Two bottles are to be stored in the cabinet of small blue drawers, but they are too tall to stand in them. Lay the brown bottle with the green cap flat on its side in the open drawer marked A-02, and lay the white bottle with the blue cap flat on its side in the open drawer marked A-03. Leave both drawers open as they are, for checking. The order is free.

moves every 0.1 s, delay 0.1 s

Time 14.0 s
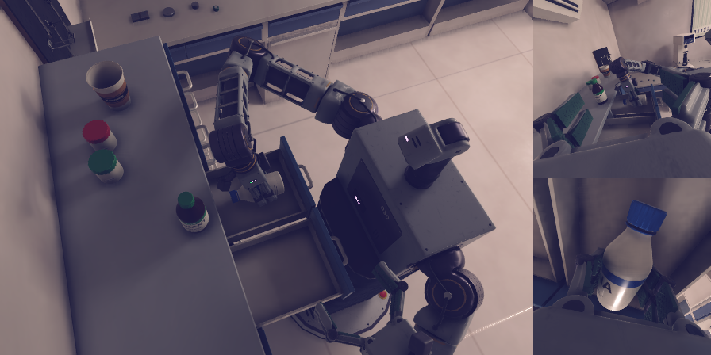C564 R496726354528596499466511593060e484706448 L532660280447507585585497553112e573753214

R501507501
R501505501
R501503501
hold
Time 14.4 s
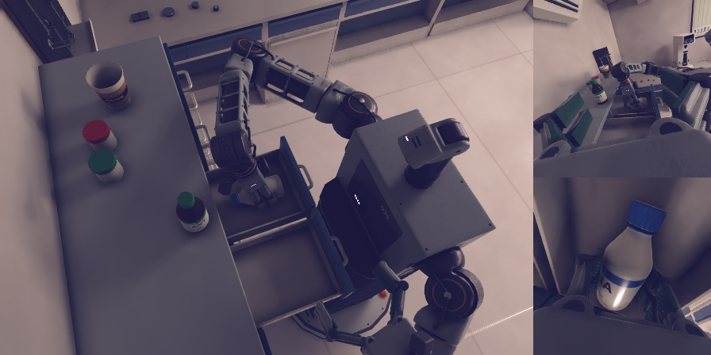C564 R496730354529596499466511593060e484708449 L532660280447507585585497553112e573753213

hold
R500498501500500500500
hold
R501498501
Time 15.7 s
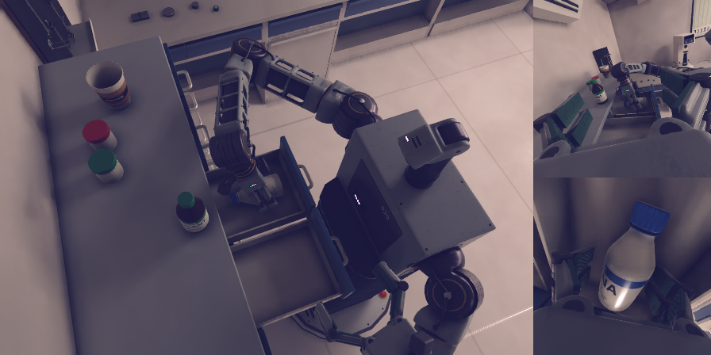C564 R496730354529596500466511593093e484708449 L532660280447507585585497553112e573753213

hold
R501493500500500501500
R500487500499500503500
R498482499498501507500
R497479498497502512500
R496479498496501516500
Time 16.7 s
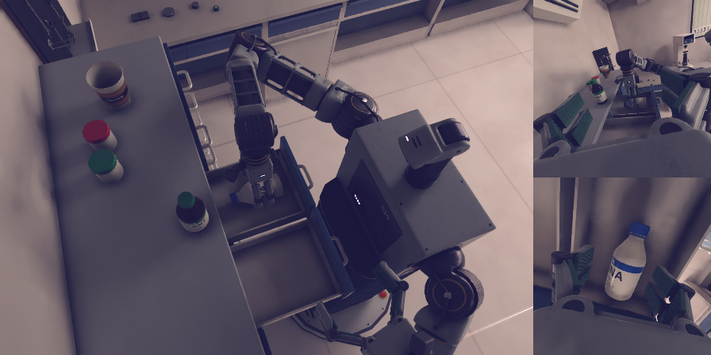C564 R493717351495599491466507594093e485699448 L532660280447507585585497553112e573753213

R494483494495501518500e509477504
R494483493495502518500
R494483492495502518500
R493483491495501518500
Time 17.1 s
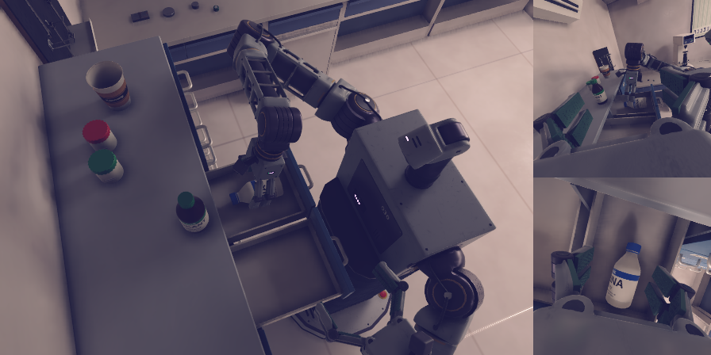C564 R490710348468593484466505594093e487691449 L532660280447507585585497553112e573753214

R493484490495501518500
R493485489496502519500
R493485489496502519500
R494485488495501518500
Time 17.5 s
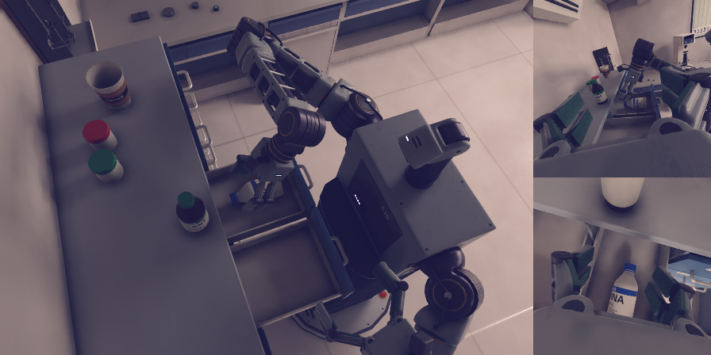C564 R486703343443580479468502595093e487687445 L532660280447507585585497553112e573753214

R494486488495501518500
R493486488495501519500
R493486487495501519500
R494487487495501518500e499491489
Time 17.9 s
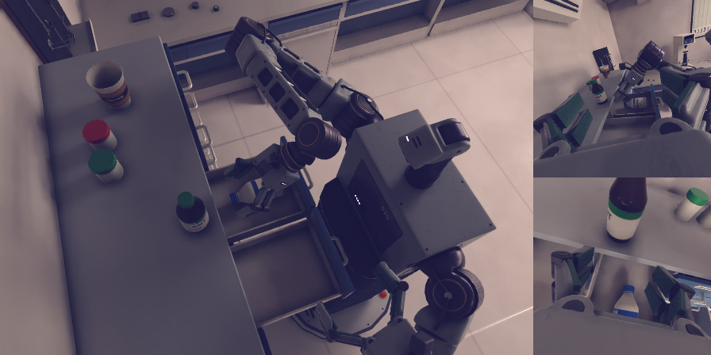C564 R482697337424559474469501595093e486683441 L532660280447507585585497553112e573753213

R494486488495502517500e499490489
R495486489496501516500e499492489
R497488491496501514500
R498489495497501510500
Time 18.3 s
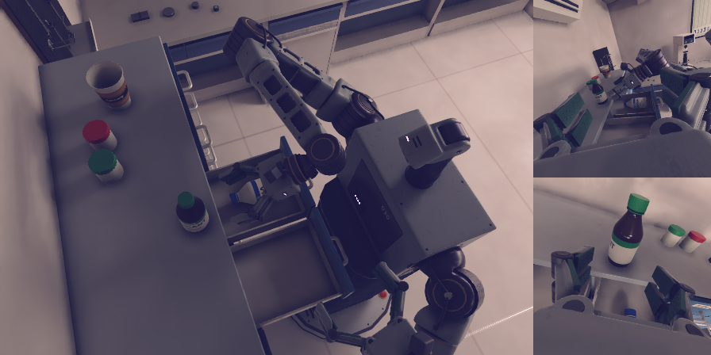C564 R479692331411537473471500596093e486679436 L532660280447507585585497553112e573753214

R497489499498501507500
R496495502499500505500
R497501504
R498502504
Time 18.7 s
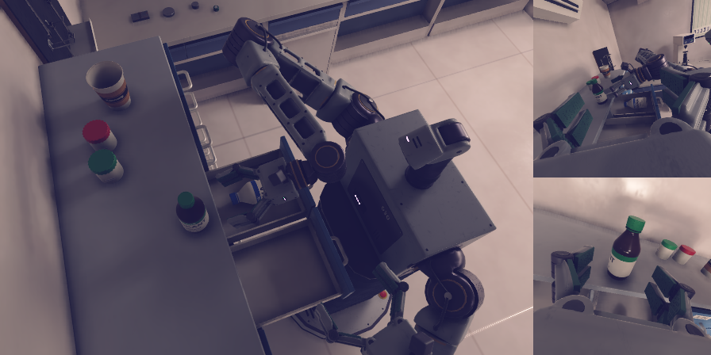C564 R478689330408527472471500596093e486679436 L532660280447507585585497553112e573753214

hold
hold
hold
R494501500499500500520
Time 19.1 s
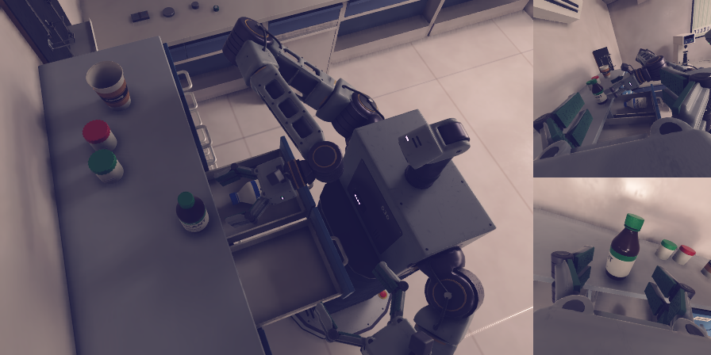C564 R477690330408527472471500596093e486679436 L532660280447507585585497553112e573753214

R485504498
R474508496
R466510494
R466510493e497510503
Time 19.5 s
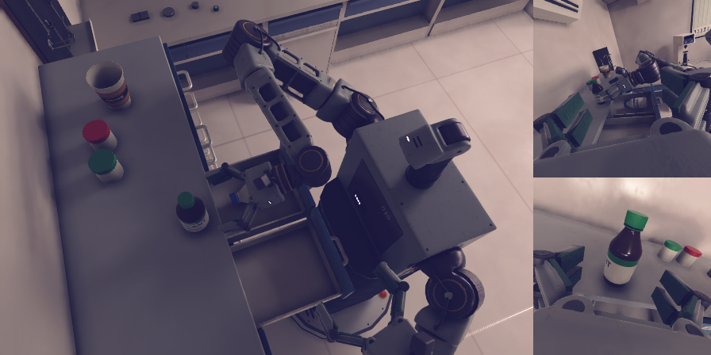C564 R466693327408527472471500596112e485684437 L532660280447507585585497553112e573753214

R472508494
R481504497
R489502499
R496500500
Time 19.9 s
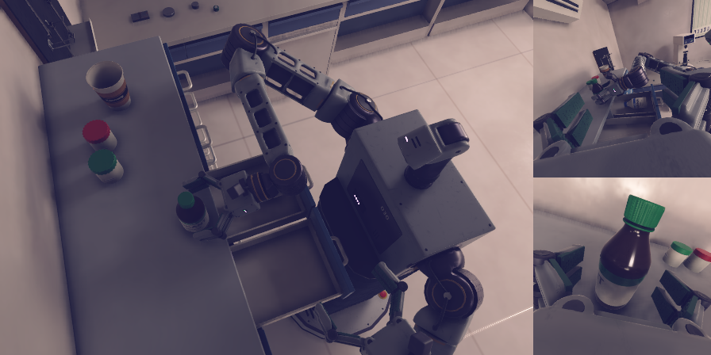C564 R456697325408527472471501596112e484686438 L532660280447507585585497553112e573753213

hold
hold
hold
R501499501500500500460
R501499501500500500460
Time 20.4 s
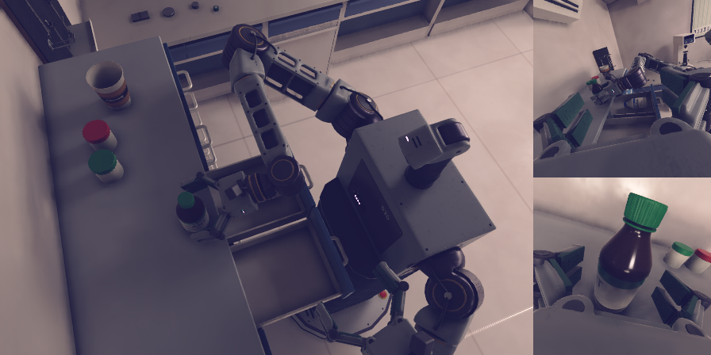C564 R456697325408527472471501596112e484686438 L532660280447507585585497553112e573753213

R501499501500500500460
R501498502500500500460
R501498502500500500461
hold
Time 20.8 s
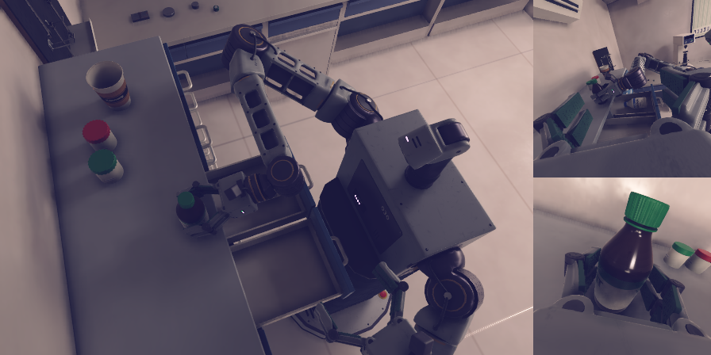C564 R456697325408527472471500596066e484686438 L532660280447507585585497553112e573753213

hold
hold
R502497501
R504491501
R508483501500500499500
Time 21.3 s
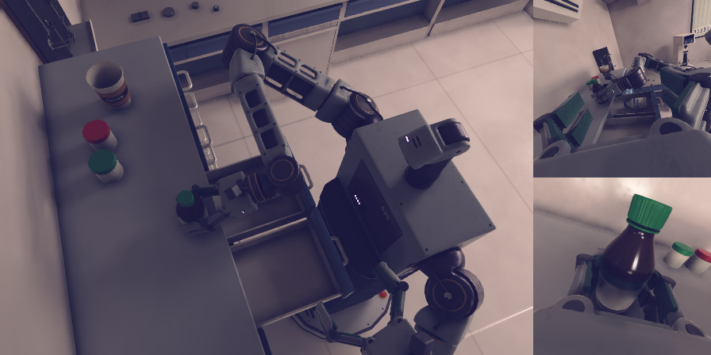C564 R456696325408528472471500596060e484686438 L532660280447507585585497553112e573753213

R516479499502500495500
R525480496503500490500
R530486494504499486500
R531492493504499483500e500486482
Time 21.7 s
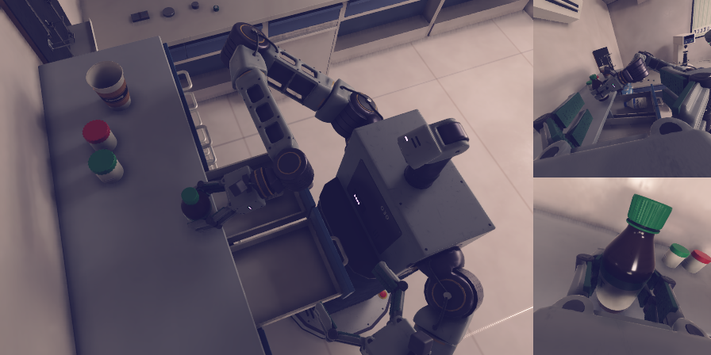C564 R464689323412538473471500596060e484680433 L532660280447507585585497553112e573753213

R531497492505499482500e500487479
R530500491505499482500e499489478
R530502491505499481500e504484482
R530503491505499481500e506482484
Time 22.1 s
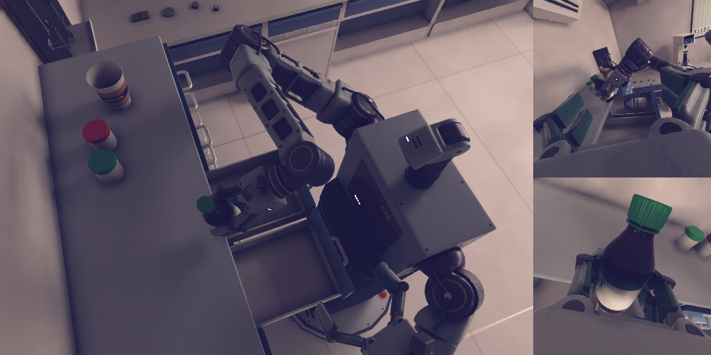C564 R477689319426563476469500595060e486674424 L532660280447507585585497553112e573753213

R531504492505499482500e507483485
R530505492505499482500e506486484
R529506491505499482500e503491484
R528508491505499481500e504490485
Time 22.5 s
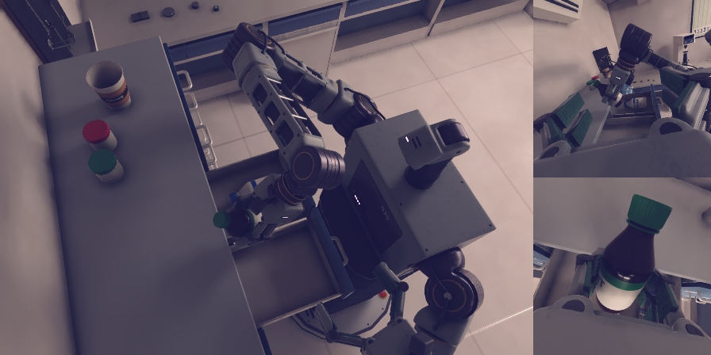C564 R490692315447583482468501595060e488667417 L532660280447507585585497553112e573753213

R527510491505499482500e501495484
R527511491504499482500e496503482
R526514492505499482500e493509481
R524516492505499482500e491512481
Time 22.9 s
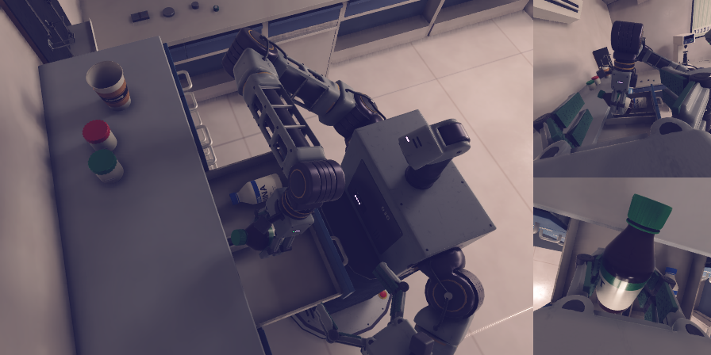C564 R502697311472595488467502594060e488667409 L532660280447507585585497553112e573753213

R522519493505499481500e490515482
R519521494505499481500
R516525496505499482500
R513526497505499482500
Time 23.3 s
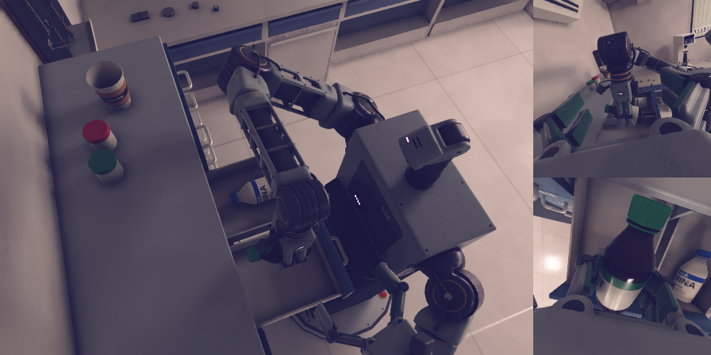C564 R511706307499600497466503594060e484674402 L532660280447507585585497553112e573753213

R510526498504499483500
R507526499504500485500
R505530501503500489500
R503532501501499494500
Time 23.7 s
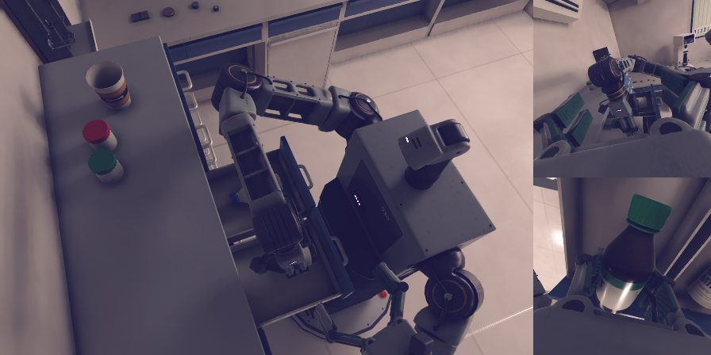C564 R515719306524597504467504594060e479685400 L532660280447507585585497553112e573753213

R502526502
R502518502500500500500
R502512502
R501508502
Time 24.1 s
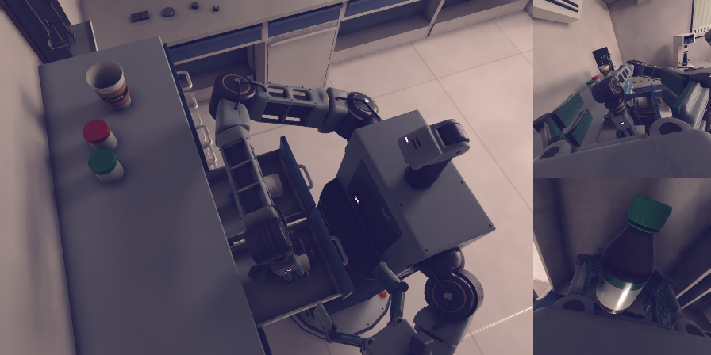C564 R516731306527596505466504594060e477690400 L532660280447507585585497553112e573753213

R500504501
R500504501
R500505501
hold
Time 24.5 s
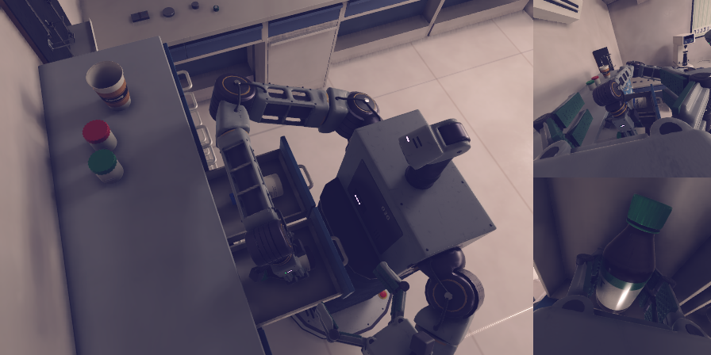C564 R516732306527596505466505594060e477690400 L533660280447507585585497553112e573753213

hold
R500498501500500500500
hold
hold
hold
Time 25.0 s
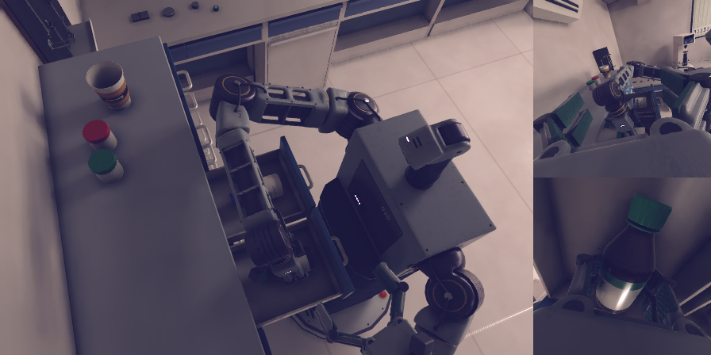C564 R515732305527596506466504594060e477690400 L532660279447507585585497553112e573753213

hold
hold
hold
hold
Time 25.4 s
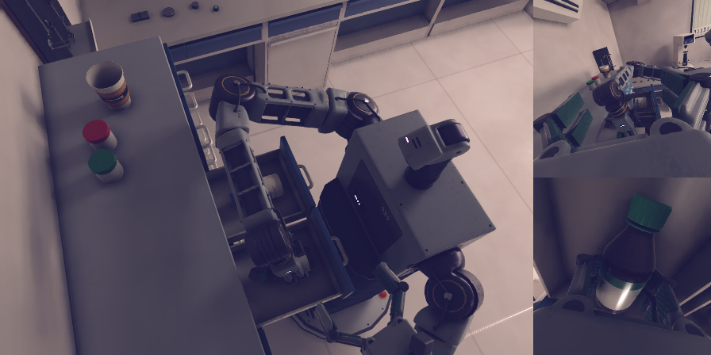C564 R515732306528596506466504594060e477690400 L532660280447507585585497553112e573753213

hold
R501498502500500500532
hold
hold
hold
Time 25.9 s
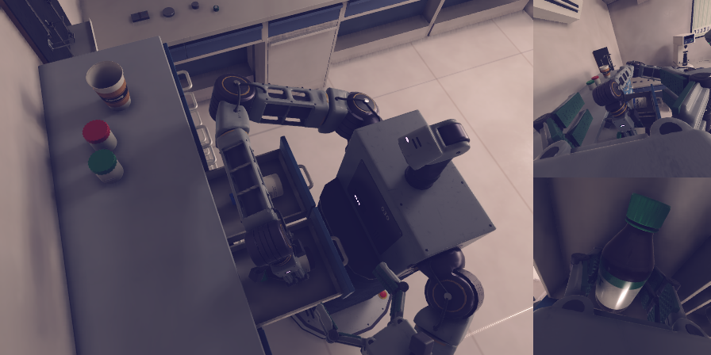C564 R515731306528596506466504594085e477690400 L532660280447507585585497553112e573753213

hold
R500495501499500501500
R499488501498501502500
R498474501495502505500
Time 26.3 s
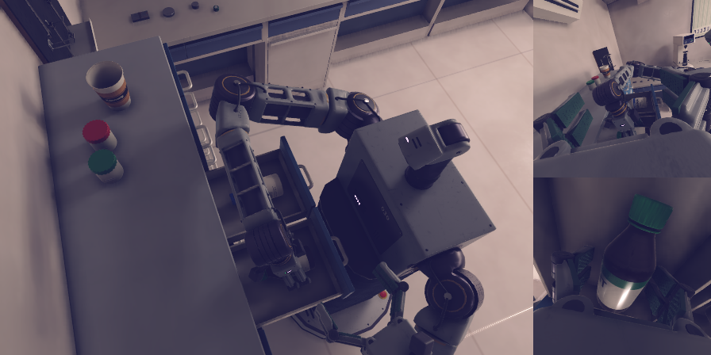C564 R515731305527596505466505594092e477690400 L532660280447507585585497553112e573753213

R498461501490502508500
R499453501487503510500
R500451501486503511500
R501451501486503512500
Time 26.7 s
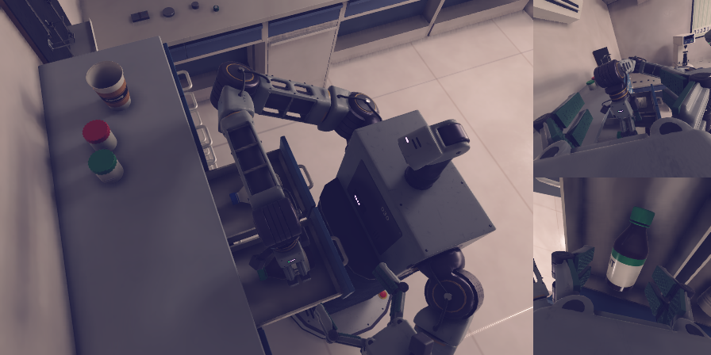C564 R514713305514598489469515594092e481680407 L532660280447507585585497553112e573753213

R503454500487503511500
R504461500489503509500
R505469501492502507500
R504478501495501504500
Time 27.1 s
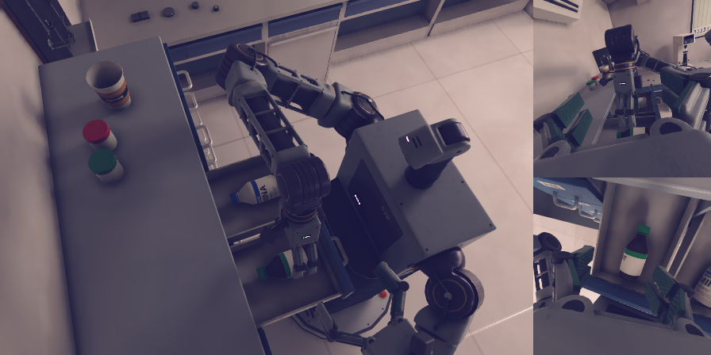C564 R515695305499596470469528591092e485672411 L532660280447507585585497553112e573753213

R504485501498501502500
R503493502
R502497502
hold
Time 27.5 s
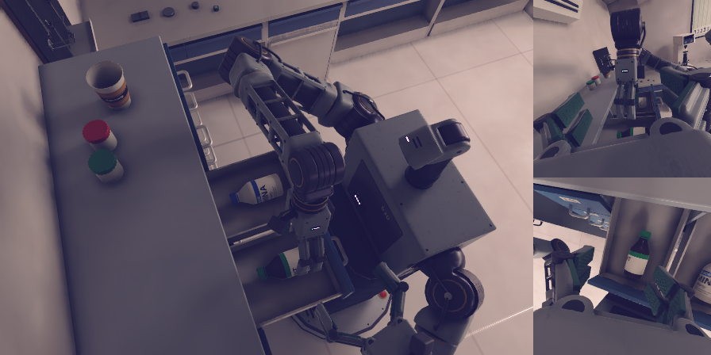C564 R516690304495595468470529591092e486670411 L532660280447507585585497553112e573753214

hold
hold
hold
R501499503
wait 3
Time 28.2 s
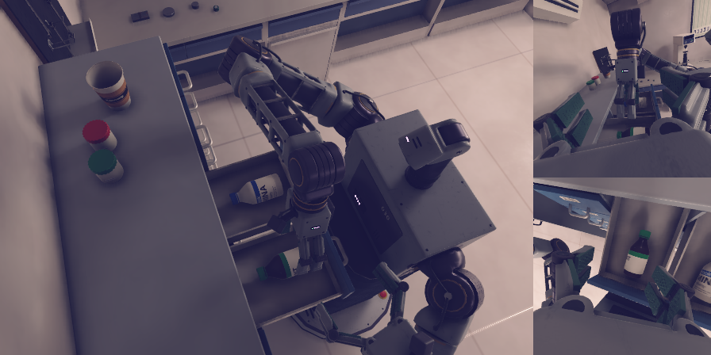C564 R516690305496595468469529591092e486670412 L532660280447507585585497553112e573753213

hold
hold
hold
hold
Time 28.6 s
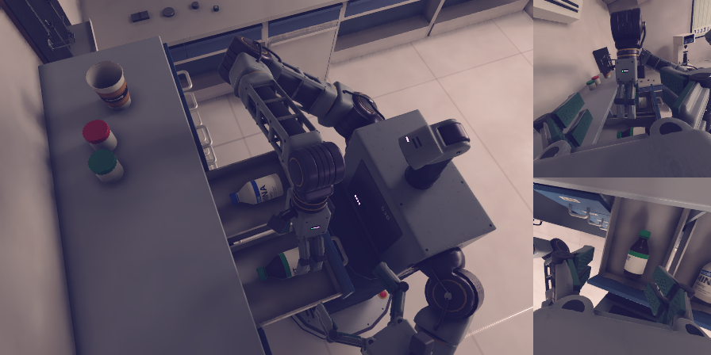C564 R516690305496595468470529591092e486670412 L532660280447507585585497553112e573753213

hold
hold
hold
hold
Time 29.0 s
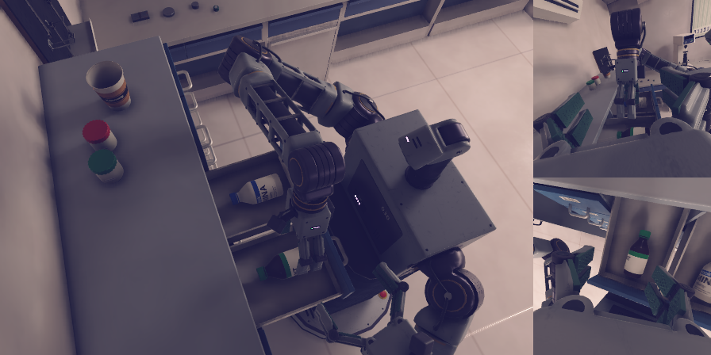C564 R516690305496595468470529591092e486670412 L532660280447507585585497553112e573753213

done
